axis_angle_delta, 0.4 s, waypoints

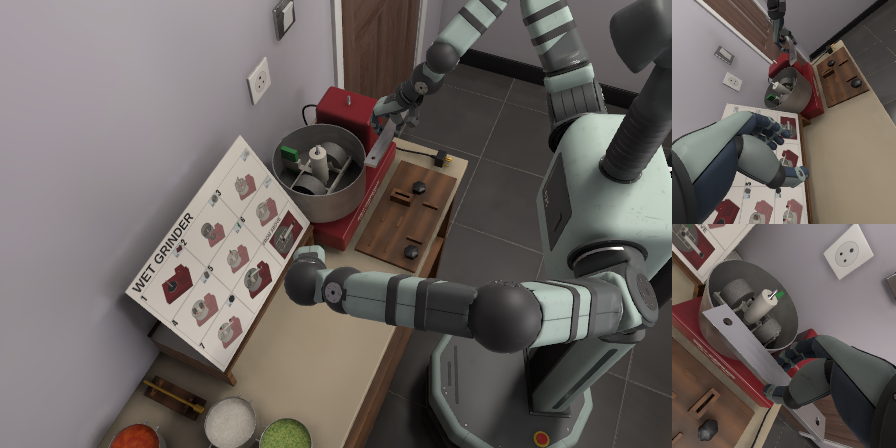R 445 -310 1058, -10 4 -99, 93 -35 -11, 27, tips 12 19 104, 20 58 105, 6 58 105, -8 36 48. L 563 151 1146, 1 0 -100, -17 98 0, 45, tips 12 -11 104, 18 -68 106, 3 -68 105, -10 -69 102. Base. Camera 450 640 2085, 8 -55 -83, -100 -9 -4

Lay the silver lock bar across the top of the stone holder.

right position: 7.3 -2.3 2.0; rotation: -0.33 -0.95 0.02 4.4; gripper: 1.2; thumb: 0.2 1.9 -0.5; index: -0.1 -1.0 -0.2; middle: 0.0 -1.0 -0.4
left position: 0.0 0.0 0.0; rotation: 0.93 -0.34 -0.11 0.1; thumb: 0.0 0.0 0.0; index: 0.0 0.0 0.0; middle: 0.1 0.0 0.0; ring: 0.0 0.0 0.0
base: 0.0 0.0 0.0
